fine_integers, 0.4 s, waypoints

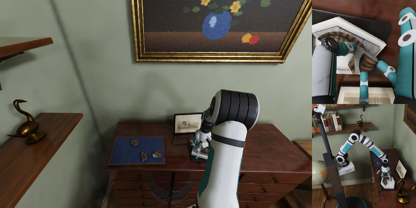R 470 -303 82, 0 1 -100, 90 44 0, 56, tips 0 -36 146, 93 -31 144, 21 29 146, -21 29 146, -99 -33 140. Base. Camera 26 158 813, 78 -26 -56, -31 -95 0
47049,-30337,8184,-16666,-26576,-128,5585,0,-3550,14607,9326,-3061,14365,2113,2920,14632,-2115,2942,14623,-9929,-3257,14039,0,0,0

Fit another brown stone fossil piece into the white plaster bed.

44616,-39511,7305,-20223,-23999,34,4127,0,-2499,14198,9332,-3073,14358,1602,2064,14342,-1536,2072,14322,-10115,-3255,13956,12,3,-1
